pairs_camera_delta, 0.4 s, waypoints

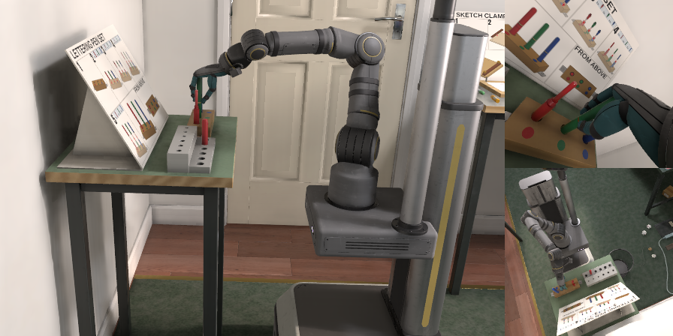R -145 -191 1526, -26 87 42, -92 -36 16, 7, tips 11 29 103, 18 50 106, 3 47 105. Base. Camera 472, 4 -93 -37

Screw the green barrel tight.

position x=-2 y=+6 z=+0 rotation rx=-1.4 ry=+37.5 rz=+15.4 grip=-7 thumb thumb_x=+2 thumb_y=+11 thumb_z=-4 index index_x=-1 index_y=-8 index_z=-3 middle middle_x=+1 middle_y=-3 middle_z=-1 | base forward=+0 left=+0 turn_left=+0.0
